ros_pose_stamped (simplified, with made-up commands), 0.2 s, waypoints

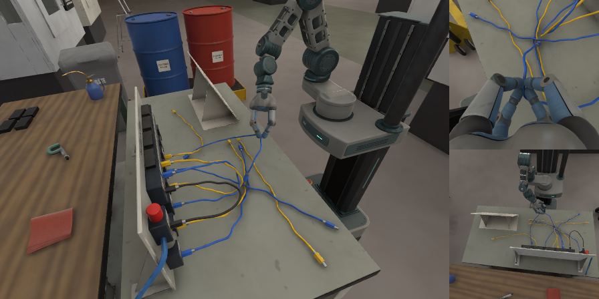R 383 10 105, 27 57 -78, 42 -79 -44, 7, tips 0 -13 157, 13 0 158, 0 13 157, -14 0 157. Base. Camera 693 653 632, -18 -74 -65, -96 28 -6
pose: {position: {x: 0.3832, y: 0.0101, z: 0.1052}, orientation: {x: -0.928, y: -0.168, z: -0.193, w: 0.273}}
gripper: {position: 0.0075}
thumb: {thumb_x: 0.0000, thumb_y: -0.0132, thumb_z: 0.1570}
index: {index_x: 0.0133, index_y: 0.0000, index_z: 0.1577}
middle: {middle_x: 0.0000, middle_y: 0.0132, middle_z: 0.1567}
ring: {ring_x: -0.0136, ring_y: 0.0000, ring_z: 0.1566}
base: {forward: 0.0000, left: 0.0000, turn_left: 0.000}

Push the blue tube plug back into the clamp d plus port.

pose: {position: {x: 0.3711, y: 0.0179, z: 0.1056}, orientation: {x: -0.922, y: -0.197, z: -0.179, w: 0.280}}
gripper: {position: 0.0000}
thumb: {thumb_x: 0.0000, thumb_y: -0.0025, thumb_z: 0.1514}
index: {index_x: -0.0043, index_y: 0.0000, index_z: 0.1475}
middle: {middle_x: 0.0000, middle_y: -0.0031, middle_z: 0.1470}
ring: {ring_x: 0.0029, ring_y: 0.0000, ring_z: 0.1477}
base: {forward: -0.0002, left: 0.0000, turn_left: 0.000}
